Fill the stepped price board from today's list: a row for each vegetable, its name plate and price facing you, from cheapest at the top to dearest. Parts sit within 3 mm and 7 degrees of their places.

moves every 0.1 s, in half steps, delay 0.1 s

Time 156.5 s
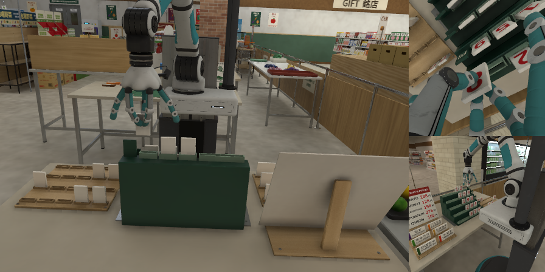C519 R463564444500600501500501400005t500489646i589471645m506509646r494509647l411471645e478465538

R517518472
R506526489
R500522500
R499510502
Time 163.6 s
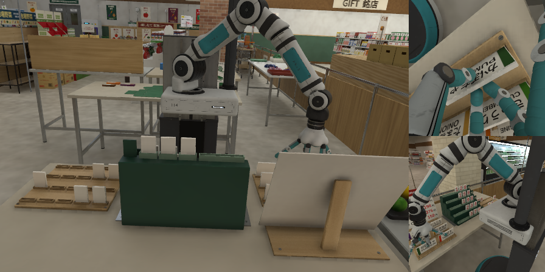C519 R605621507500600500500500400017t500483646i608465634m510513647r490514647l387463629e544486545

Ri503499498
hold
R496496502i504499496
Rt500501501m499498500r502498500
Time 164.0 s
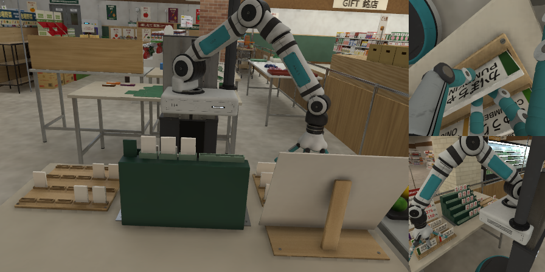C519 R605624508500600500500500400017t500483646i609464632m510513647r490514647l387463629e545487544

Rt500505500m497496500r504495500
Rm497496500
Rt500506499m496495499r504495499
Rt500505500m496495499r504494499
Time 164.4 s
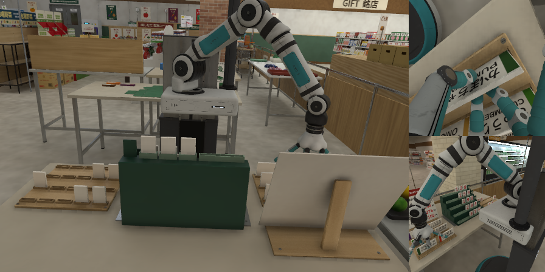C519 R605624508500600500500500400010t500487647i612464629m508511647r493510648l387463629e545487544

Rt500500499r501498499
Rt500503498i499500501m498497498r503496497
Rt500507495i496501504m496495496r505494495l503501502
R499496502t500511493i494502505m495493494r507492493l506502506
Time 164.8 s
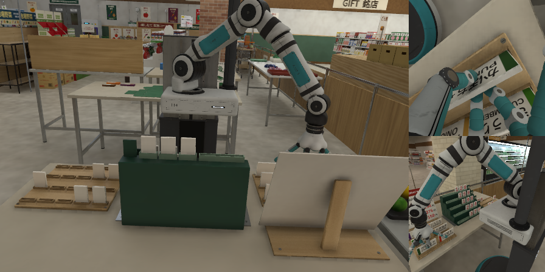C519 R605624508500600500500500400007t500487647i612464629m507509648r493509648l387463629e545487544

R499476502t500511494i494502505r506492495
R497452500i494502505m494494495l506502505
R491426498i494502505r506492495l506502505
R482410496i494502504l506502505
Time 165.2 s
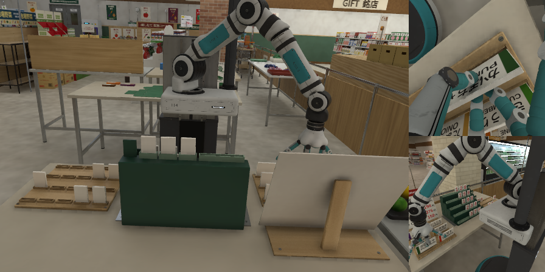C519 R605620507500600500500500400005t500489646i606465635m507508646r494508647l393465635e543485545

R470410489i494502504l506502504
R454424484i494502504l505502503
R433442475i493502504l503501502
R417458470i493502504l505502503
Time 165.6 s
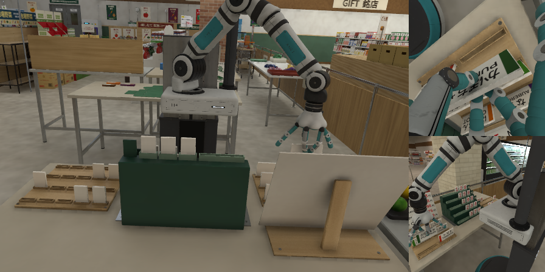C519 R599602505501600500500500400005t500489646i599468640m506509646r494508647l401468640e532474549

R403476465
R396492464i495502502m495493496
R395500466
R394504470i497501502l503501501
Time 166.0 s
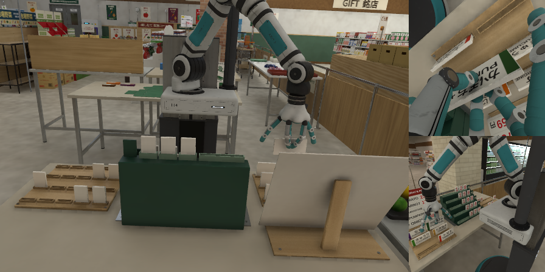C519 R579596498501600500500500400005t500489646i592470644m507509646r494508647l405469643e520467549

R393508474
R392512479
R390514485l503501501
R392516489
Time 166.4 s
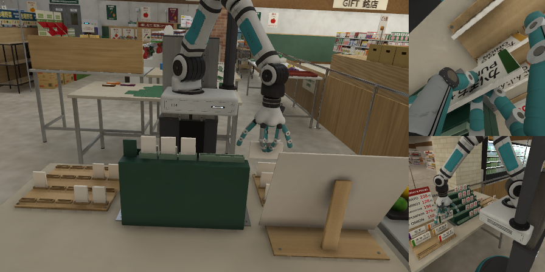C519 R557599492501600500500500400005t500489646i590471645m507508647r494508647l408470644e511464548

R391522493
R393526497
R399530499
R409534500
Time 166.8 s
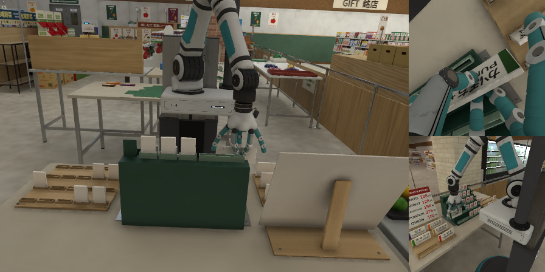C519 R533603489501600500500500400005t500489646i589471646m507508647r494508647l410471645e503462547

R429538500
R452542500
R474538500
R490532503
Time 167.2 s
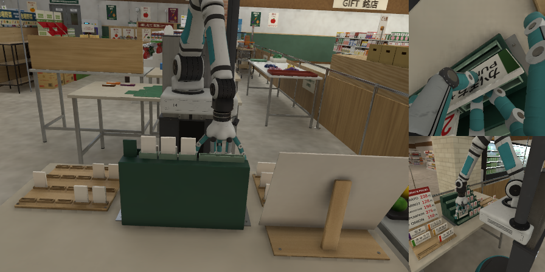C519 R518612489501600500500500400005t500489646i589471646m507508647r494508647l410471645e499464541

R498516503
R499504502
hold
hold
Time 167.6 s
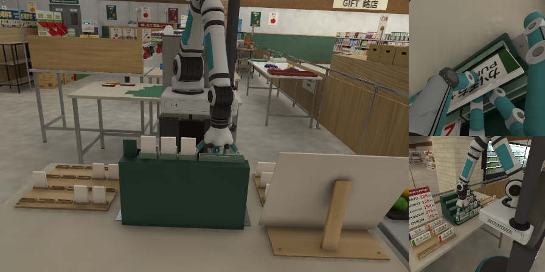C519 R517617489500600500500500400005t500489646i589471646m507508647r494508647l410471645e500466538

R497506500
R497514500
R497522500
R497526500
R498524503
